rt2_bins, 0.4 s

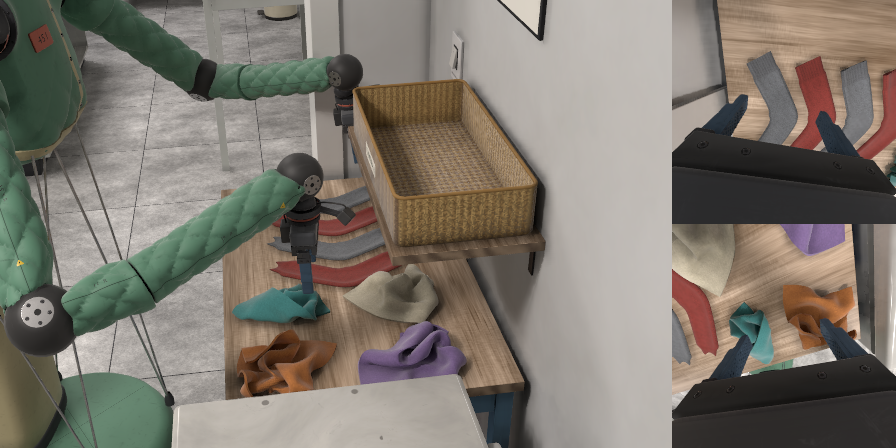R 706 -310 959, 3 0 -100, 4 -100 0, 96. L 781 269 939, 13 2 -99, 4 -100 -1, 96. Base. Camera 861 -1635 1871, -6 85 -52, 100 6 -3

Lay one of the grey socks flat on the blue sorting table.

0 108 175 121 127 120 136 51 130 117 116 129 101 136 51 128 128 128
